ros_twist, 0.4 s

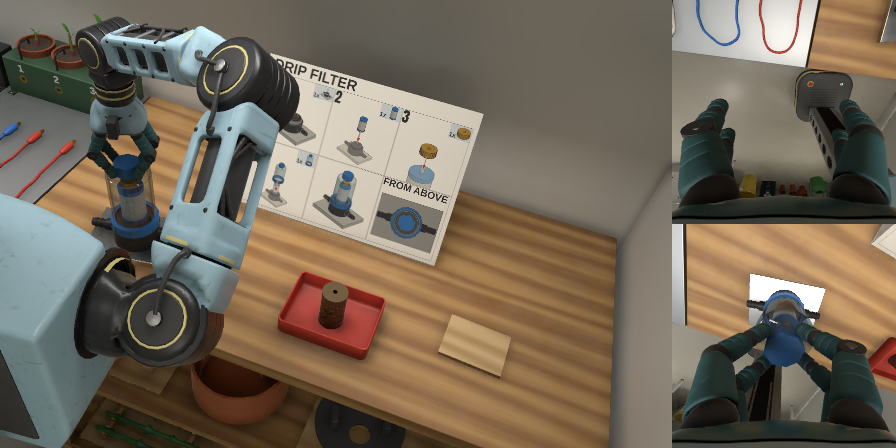R 444 19 187, 0 0 -100, 28 -96 0, 24, tips 19 -21 130, 19 19 131, -19 21 131, -19 -19 131. L 287 330 233, 0 0 -100, 0 -100 0, 112, tips 19 66 131, 19 -66 131, -19 -66 131, -19 66 131. Base. Camera -304 -441 896, 71 9 -69, 23 -97 11

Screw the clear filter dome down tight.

right_twist: {linear: {x: 0.000, y: 0.000, z: 0.000}, angular: {x: 0.00, y: 0.00, z: 0.00}}
right_gripper: {position: 0.096}
right_thumb: {thumb_x: 0.000, thumb_y: -0.083, thumb_z: 0.001}
right_index: {index_x: 0.000, index_y: 0.093, index_z: -0.001}
right_middle: {middle_x: 0.000, middle_y: 0.079, middle_z: 0.001}
right_ring: {ring_x: 0.000, ring_y: -0.092, ring_z: -0.001}
left_twist: {linear: {x: 0.000, y: 0.000, z: 0.000}, angular: {x: 0.00, y: 0.00, z: 0.00}}
left_gripper: {position: 0.112}
left_thumb: {thumb_x: 0.000, thumb_y: 0.000, thumb_z: 0.000}
left_index: {index_x: 0.000, index_y: 0.000, index_z: 0.000}
left_middle: {middle_x: 0.000, middle_y: 0.000, middle_z: 0.000}
left_ring: {ring_x: 0.000, ring_y: 0.000, ring_z: 0.000}
cmd_vel: {linear: {x: 0.000, y: 0.000}, angular: {z: 0.000}}
